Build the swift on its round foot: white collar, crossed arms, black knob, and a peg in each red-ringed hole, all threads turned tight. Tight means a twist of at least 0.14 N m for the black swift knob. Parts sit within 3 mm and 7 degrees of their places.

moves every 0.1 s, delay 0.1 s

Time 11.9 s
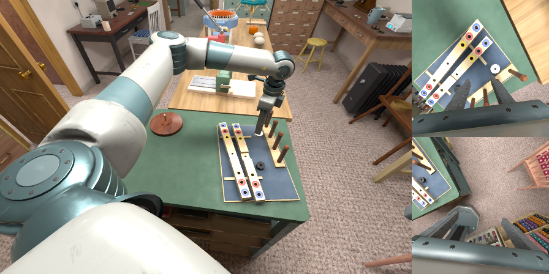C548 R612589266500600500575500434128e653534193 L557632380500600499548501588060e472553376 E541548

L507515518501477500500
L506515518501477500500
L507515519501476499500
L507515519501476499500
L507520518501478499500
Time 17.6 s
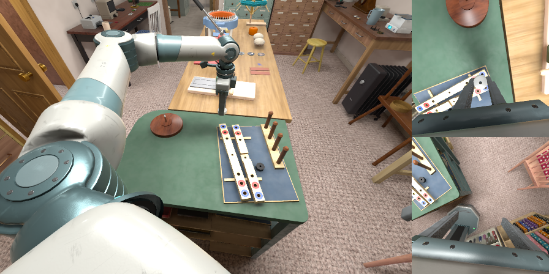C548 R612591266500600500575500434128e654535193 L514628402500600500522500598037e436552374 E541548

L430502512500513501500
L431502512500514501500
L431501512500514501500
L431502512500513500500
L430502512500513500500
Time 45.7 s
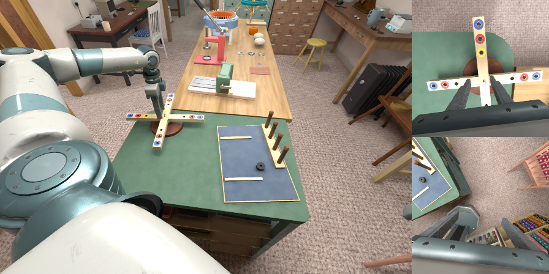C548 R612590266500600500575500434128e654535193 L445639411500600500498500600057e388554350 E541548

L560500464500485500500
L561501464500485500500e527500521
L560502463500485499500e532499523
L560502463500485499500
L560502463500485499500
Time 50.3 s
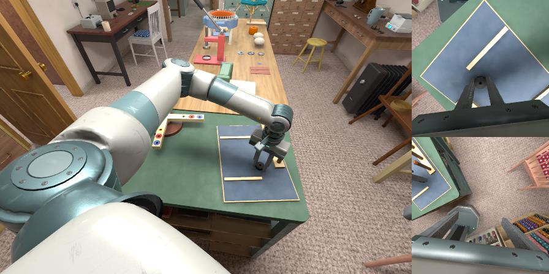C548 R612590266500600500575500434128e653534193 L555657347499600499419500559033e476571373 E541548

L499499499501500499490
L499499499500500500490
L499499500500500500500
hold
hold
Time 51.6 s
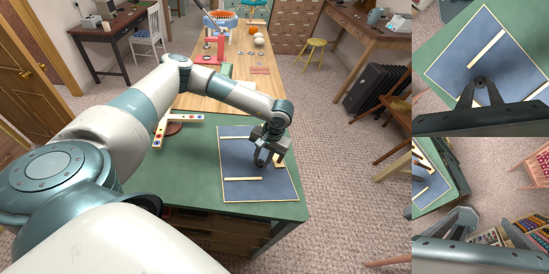C548 R612590266500600500575500434128e653534193 L553651348500600500417500556033e475567374 E541548

L447478531499480500500
L440487536499477501500
L439490537500476501500e435490500
L439490537500476501500e436491496
L440490536500476500500e437489493
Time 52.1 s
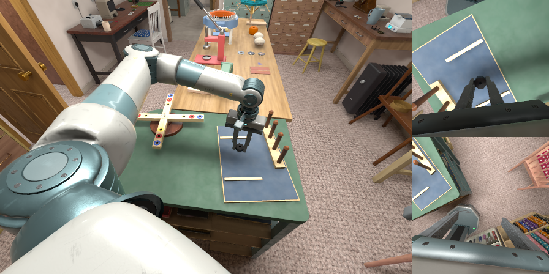C548 R612590266500600500575500434128e654534193 L534643360500600500405500532033e451561376 E541548

L439490537500476500500
L439491537500476500500
L439490537500476501500
L439490536500476501500
L440490536501476501500
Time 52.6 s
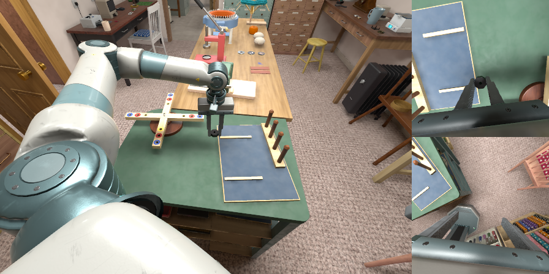C548 R612589266500600500575500434128e654534193 L506638378501600499400501494033e424557371 E541548

L440491536501476501500e454493480
L440491536500476500500e459492480
L440490536500476500500
L439490537500476500500
L439490537501476501500
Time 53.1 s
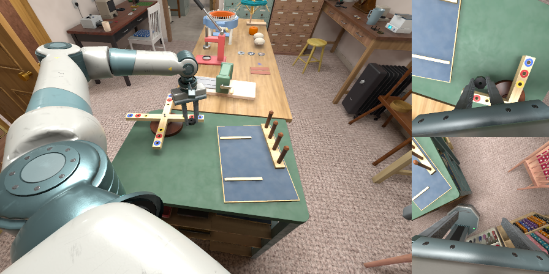C548 R612590266500600500575500434128e654535193 L483636392501600499407500463033e404555362 E541548

L440490536501476501500
L440491536501476501500
L443496535501476501500
L447502531500478500500
L463511521500485500500
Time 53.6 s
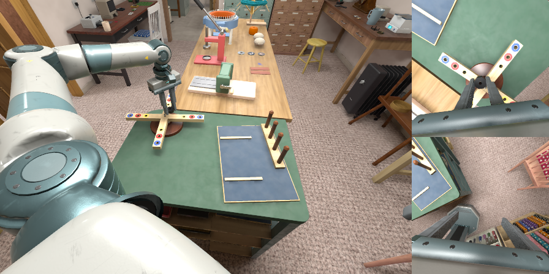C548 R612590266500600500575500434128e654535193 L458633408500600500426500433033e392554354 E541548

L479516512501492500500
L493514503
L499507500
hold
hold
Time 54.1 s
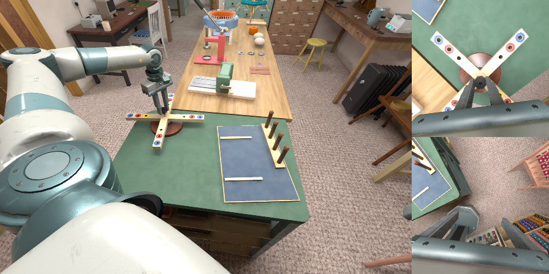C548 R612590266500600500575500434128e654535193 L448638414500600500436500423033e390555352 E541548

L500499498
hold
hold
hold
L502498498
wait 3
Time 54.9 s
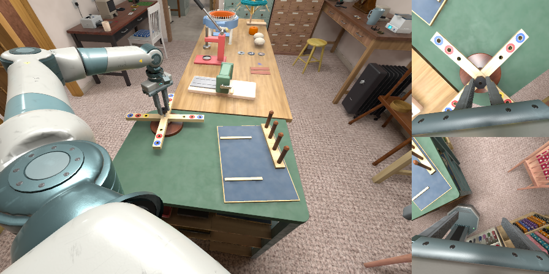C548 R612590266500600500575500434128e654535193 L448638414500600500436500423033e390555353 E541548

L500498498
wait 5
L500502499
L500506499
L500509499
L500509499
L500508499
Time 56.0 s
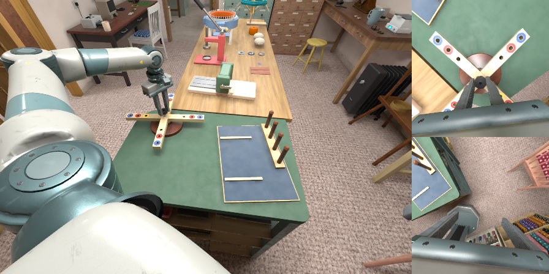C548 R612590266500600500575500434128e654535193 L448640414500600500436500423033e390555353 E541548

L500507499
hold
hold
hold
L500501498
hold
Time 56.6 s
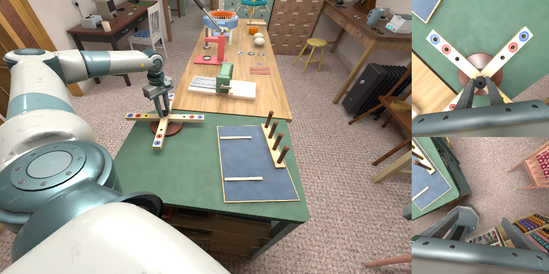C548 R612590266500600500575500434128e654535193 L448643414500600500436500423033e391556353 E541548

hold
L500501498500521500500
L500501498500543500500
L500501498500561500500
L500501498500566500500
L500501498500567500500e502498503
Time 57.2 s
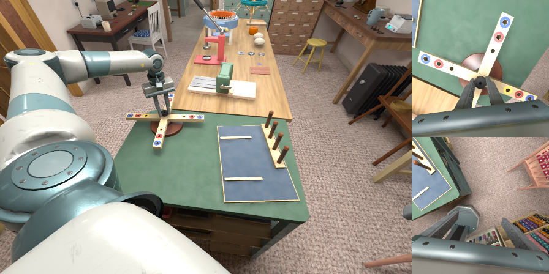C548 R612590266500600500575500434128e654535193 L448643414500600500408500461033e391556353 E541548

L500501498500567500500
L500501498500567500500
L500501498500567500500
L500501498500567500500
L500500498500567500500
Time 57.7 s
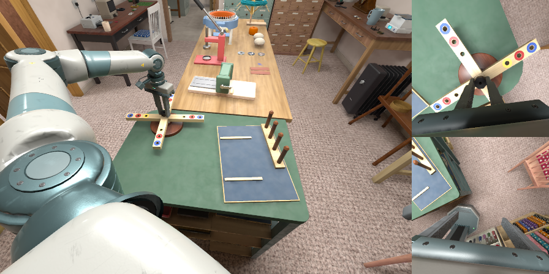C548 R612590266500600500575500434128e654535193 L448643414500600500416500554033e391555354 E541548

L500500498500567500500
L500500498500567500500
L500500498500568500500
L500500498500568500500
L500500498500567500500
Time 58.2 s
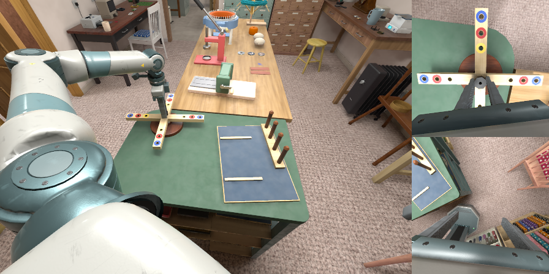C548 R612590266500600500575500434128e654535193 L448643414500600500497500600033e391556353 E541548

L500500498500567500500e502498503
L501500498500567500500
L501500498500567500500
L501500498500567500500
L501500498500567500500
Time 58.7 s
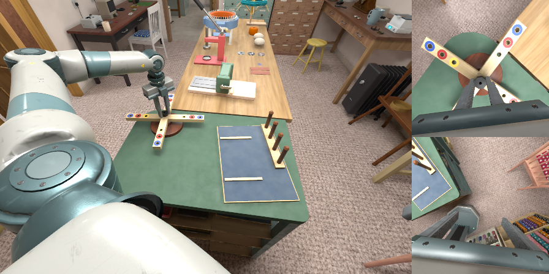C548 R612590266500600500575500434128e654535193 L448643414500600500581500559033e391555353 E541548

L500500498500567500500
L500500498500567500500
L500500498500567500500
L500500498500564500500
L500500498500546500500
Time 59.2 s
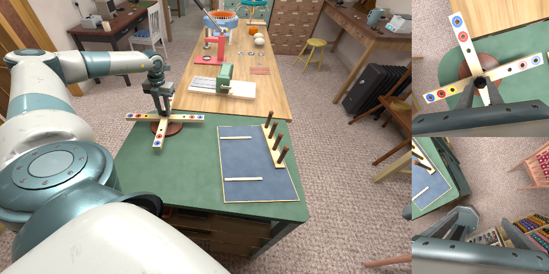C548 R612590266500600500575500434128e654535193 L448643414500600501594500467033e391556353 E541548

hold
hold
hold
hold
L500500498500500500513
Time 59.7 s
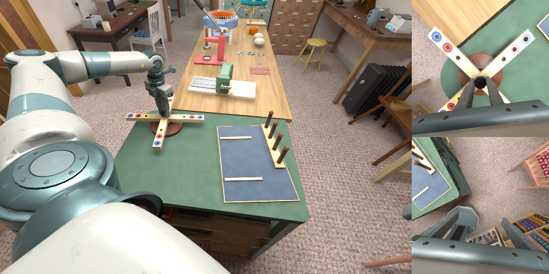C548 R612590266500600500575500434128e654535193 L448643414500600501580500440033e391556353 E541548

hold
hold
hold
L501498499500496500500
L500498499500478500500
Re500501500 L500498499500457500500e504498503
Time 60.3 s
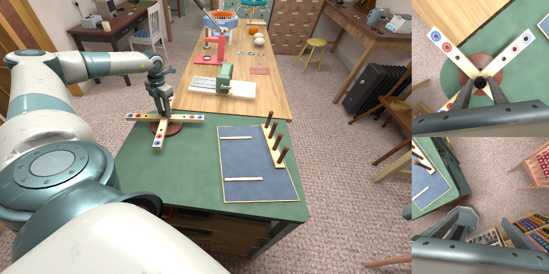C548 R612590266500600500575500434128e654535193 L448644414500600500580500440046e391556353 E541548

L500499499500441500500
L500498499500435500500
L500498498500433500500
L500498498500433500500
L500499498500433500500
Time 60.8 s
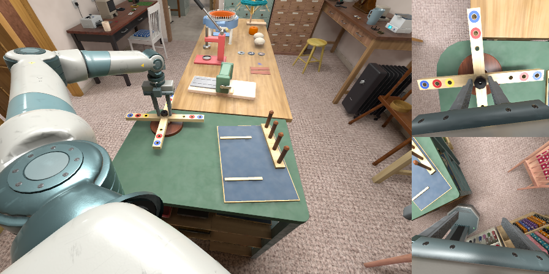C548 R612590266500600500575500434128e654534193 L448643414500600500599500513046e391555353 E541548

L500499499500433500500
L500499499500433500500
L500499499500433500500
L500499498500433500500
L500498498500432500500e501498502
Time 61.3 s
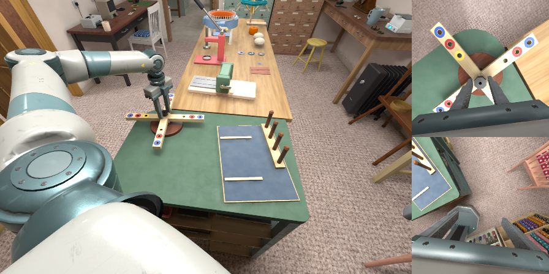C548 R612590266500600500575500434128e654534193 L448643414500600500545500589046e391556353 E541548

L500498498501432500500
L500498499501432500500
L500499498500433500500
L500499498500433500500
L500499498500433500500
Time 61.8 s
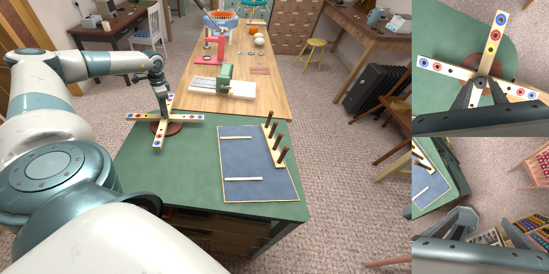C548 R612590266500600500575500434128e654534193 L448643414500600500450500587046e391555353 E541548

L500498499500433500500
L500498499500433500500
L500498499500433500500
L500499499500433501500e502498503
L501499499500433501500
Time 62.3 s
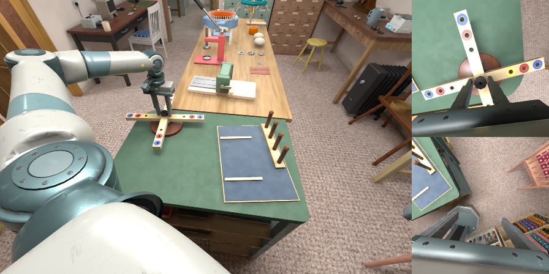C548 R612590266500600500575500434128e654534193 L448643414500600499400500507046e391556353 E541548

L501498499500433500500
L501498499501433500500
L500499498501432500500
L500499498500432500500
L500499499500433500500
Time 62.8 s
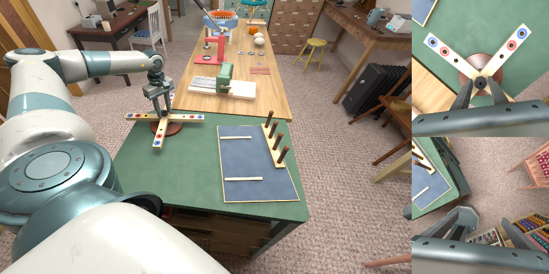C548 R612590266500600500575500434128e654534193 L448643414500600500439500421046e391555353 E541548

L500498499500437500500
L500498499500455500500
L500498498500475500500
hold
L500499498500498500460
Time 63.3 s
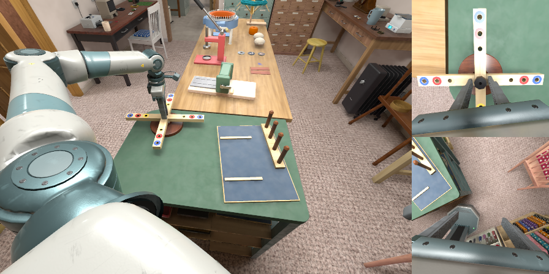C548 R612590266500600500575500434128e654534193 L448643414500600500513500401046e391556353 E541548

L500499499500500500460
L500499499500501500462
hold
L500499498500504500500
L500499498500522500500
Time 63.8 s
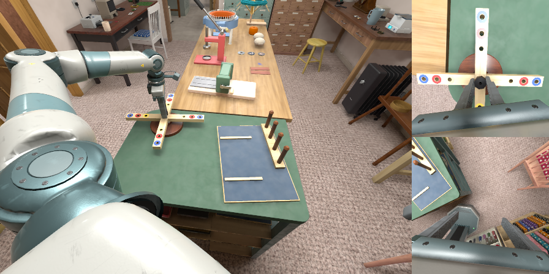C548 R612590266500600500575500434128e654534193 L448643414500600500514500401033e391556353 E541548

L500499498500543500500e502498503
L500499498500559500500
L500499498500565500500
L500499498500567500500
L500499498500568500500
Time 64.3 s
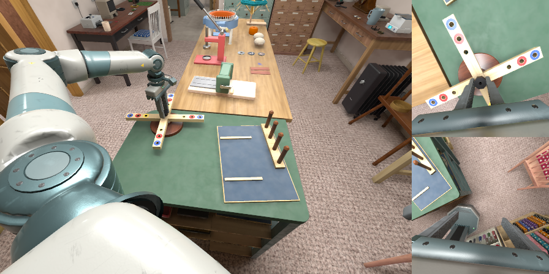C548 R612590266500600500575500434128e654534193 L448643414500600500467500406033e391555353 E541548

L500499498500568500500
L500499498500567500500
L500499498500567500500
L500499499500567500500
L500499499500568500500e502498503
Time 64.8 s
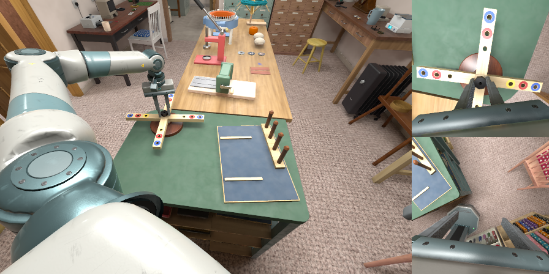C548 R612590266500600500575500434128e654534193 L448643414500600500401500485033e391556353 E541548

L500499499500568500500
L500499499500567500500
L500499499500567500500
L500499499500567500500
L500499499500568500500
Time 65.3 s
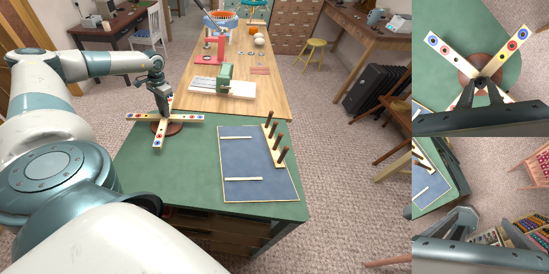C548 R612590266500600500575500434128e654534193 L448643414500600500426500567033e391555354 E541548

L500499499500568500500
L500499499500567500500
L500499499500567500500
L500499499500567500500
L500499498500568500500e502498503
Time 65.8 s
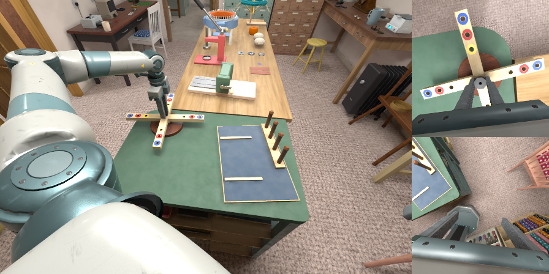C548 R612590266500600500575500434128e654534193 L448643414500600500515500599033e391556353 E541548

L501499498500568500500
L501499498500567500500
L501499498500567500500
L501499498500567500500
L500499498500568500500
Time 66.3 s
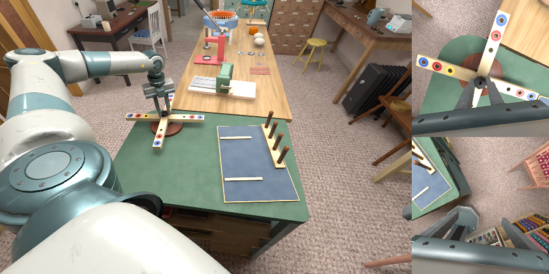C548 R612590266500600500575500434128e654534193 L448643414500600500594500534033e391555353 E541548

L500499498500568500500
L500499498500564500500
L500499498500545500500
L500499498500524500500
hold
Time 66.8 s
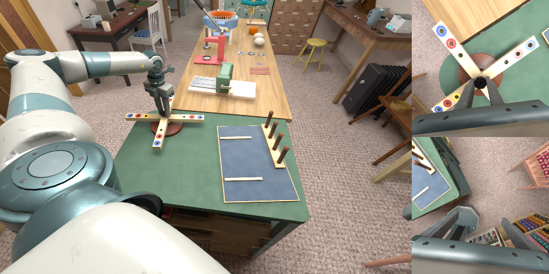C548 R612590266500600500575500434128e654534193 L448644414500600500587500450033e391556353 E541548

hold
hold
L500499498500500500513
hold
L500499499
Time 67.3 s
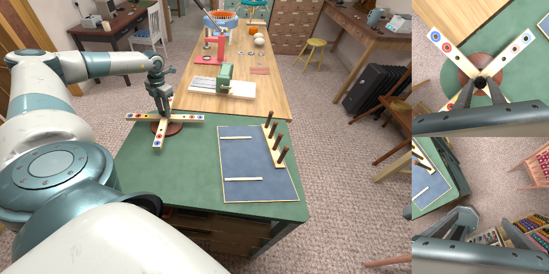C548 R612590266500600500575500434128e654534193 L448644414500600500580500439046e391556353 E541548

hold
L500499499500497500500
L500498499500478500500
L500498499500457500500
L500498499500441500500e503498503
L500499499500435500500
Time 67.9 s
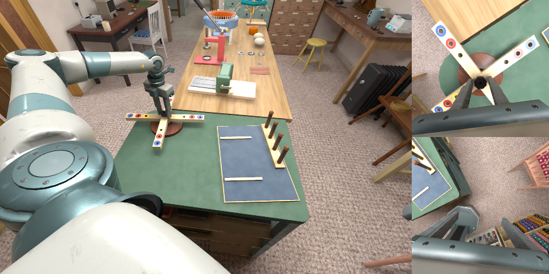C548 R612590266500600500575500434128e654534193 L448644414500600500586500450046e391556353 E541548

L501498499500433500500
L500499498500433500500
L500498498500433500500
L500499498500433500500
L500498499500432500500
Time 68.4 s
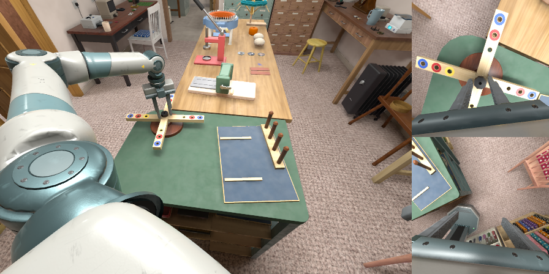C548 R612591266500600500575500434128e654535193 L448644414500600500587500549046e391556353 E541548

L500498499500432500500
L500499498500433500500
L500499498500433500500
L500499498500433500500
Re500501500 L500498499500433500500e502498502
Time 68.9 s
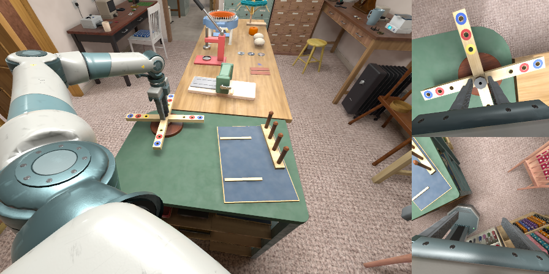C548 R612591266500600500575500434128e654535193 L448644414500600500507500600046e391557353 E541548

L500498498500433500500
L500498499501433500500
L500498498500433501500
L500499499500433501500
L501499499500432500500
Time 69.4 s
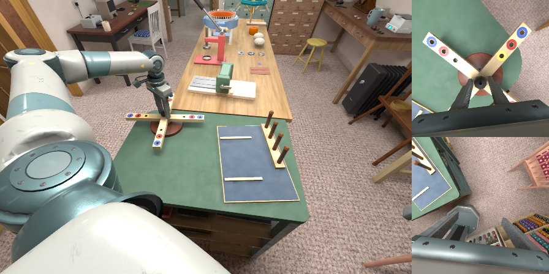C548 R612590266500600500575500434128e654534193 L448644414500600500421500562046e391556353 E541548

L501499499500432500500
L500498498501433500500
L500498498500433500500
L500499498500433500500e502498502
Re500503502 L500499499500433500500
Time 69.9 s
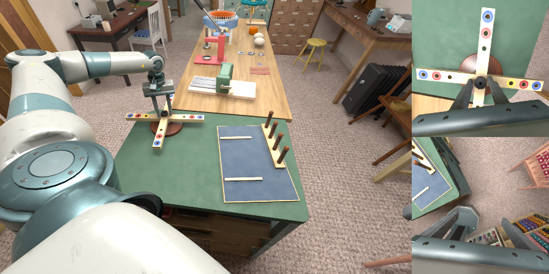C548 R612590266500600500575500434128e654534193 L448644413500600500405500469046e391556353 E541548

L500499499500433500500e502498503
L500499499500433500500
L501497499500432500500
L500498499500436500500
L500499498500454501500
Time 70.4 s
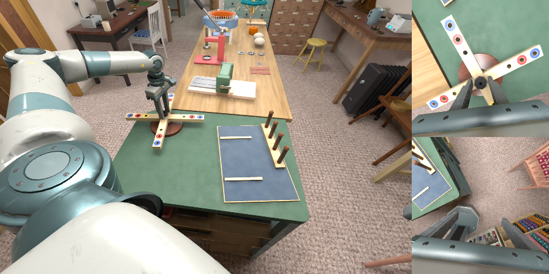C548 R612590266500600500575500434128e654534193 L448643414501600500473500404046e391555353 E541548

hold
hold
L500498499500499500460
L500498499500500500460
L500498499500500500462
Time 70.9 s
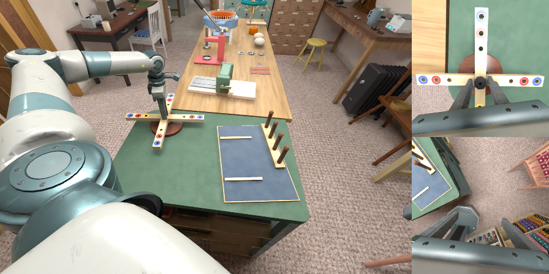C548 R612590266500600500575500434128e654534193 L448644414500600500513500401046e391555353 E541548

hold
L500498499500504500500
L500498498500522500500
L500498498500543500500
L500499498500559500500
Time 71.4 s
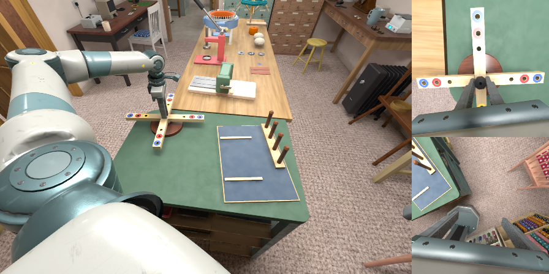C548 R612590266500600500575500434128e654534193 L448644414500600500501500400033e391556354 E541548

L500499498500565500500
L500499499500567499500
L500499499500567499500
L500499499500567500500e502498502
L500499499500567500500
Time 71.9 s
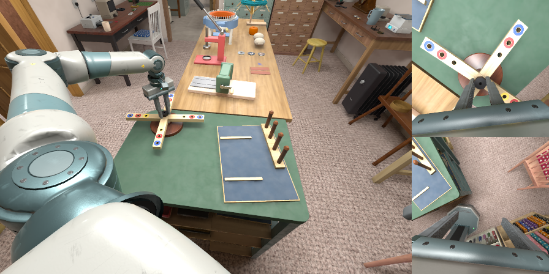C548 R612590266500600500575500434128e654534193 L448644414500600500420500441033e391556354 E541548

L500499499500568500500
L500499499500568500500
L500499499500567500500
L500499499500567500500
L500499499500567500500
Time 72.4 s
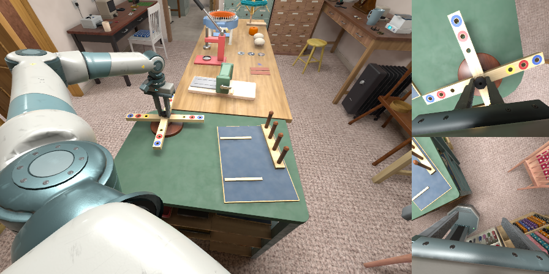C548 R612591266500600500575500434128e654535193 L448644414500600500406500534033e391556353 E541548

L500499499500568500500
L500499499500568500500
L500499499500567500500
Re500501500 L501499499500567500500e503498503
L501499499500567500500
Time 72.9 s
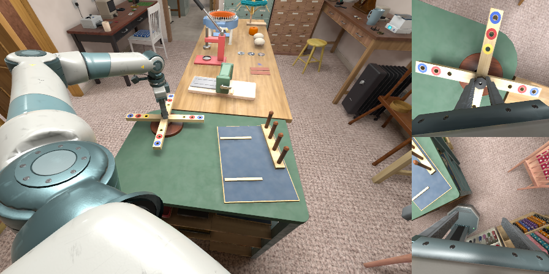C548 R612591266500600500575500434128e654535193 L448644414500600500467500594033e391556353 E541548

L501499499500568500500
L501499499500567500500
L501499498500567500500
L501499498500567500500
L501499498500568500500
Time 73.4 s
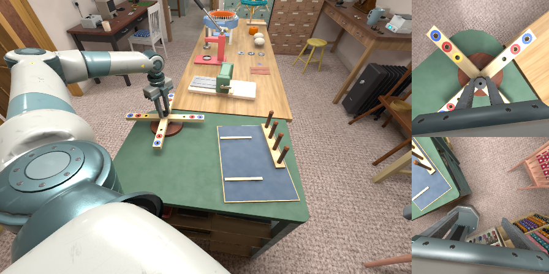C548 R612590266500600500575500434128e654534193 L448644414500600500567500574033e391555353 E541548

L501499498500568500500
L501499498500567500500
L501499498500567500500
L501499498500567500500
L500499498500564500500e502498503
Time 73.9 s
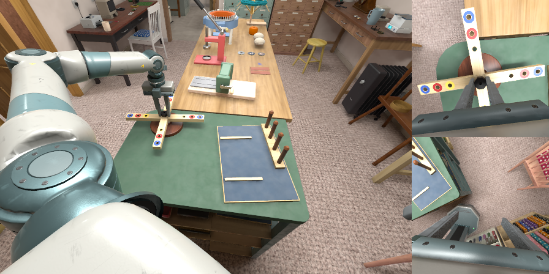C548 R612590266500600500575500434128e654534193 L448644414500600500600500495033e391556353 E541548

L500499498500546500500
hold
hold
hold
hold
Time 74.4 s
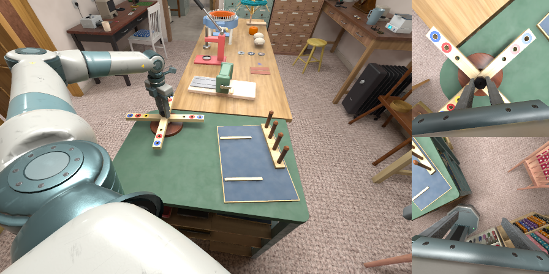C548 R612590266500600500575500434128e654534193 L448644414500600500580500440033e391555354 E541548

L500499498500500500513
hold
hold
L500498499
L500498499500497500500
L500498499500478500500
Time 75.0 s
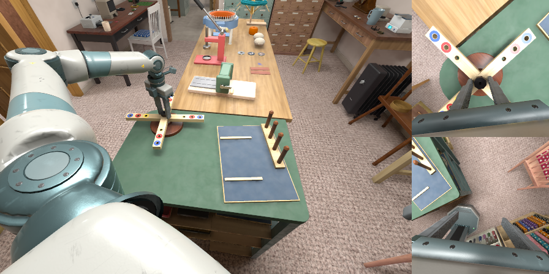C548 R612590266500600500575500434128e654534193 L448644414500600500580500440046e391555354 E541548

L500498499501457500500
L500499499501441500500
L500499499500435500500
L500499498500433500500
L500498498500433500500
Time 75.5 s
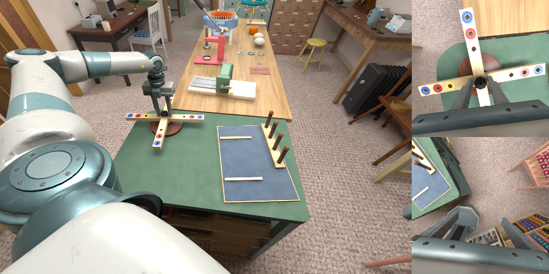C548 R612590266500600500575500434128e654534193 L448644414500600500600500493046e391556353 E541548

L500499498500433500500
L500498499500433500500
L500498499500433500500e502498503
L500498499500433500500
L500498499500433500500
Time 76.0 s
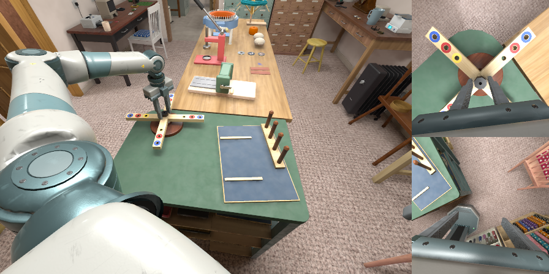C548 R612590266500600500575500434128e654534193 L448644414500600500554500584046e391556353 E541548

L500499498500432500500
L500499498500432500500
L500499498501433500500
L501498499501433500500
L500499498500433500500
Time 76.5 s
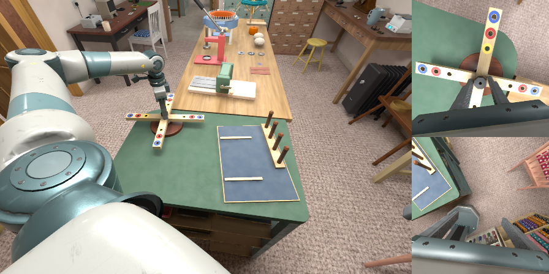C548 R612590266500600500575500434128e654534193 L448644414500600500460500591046e391556353 E541548

L500498498500433500500
L500498499500433500500
L500498499500433500500e502498503
L500499499500436500500
L501499499500454500500
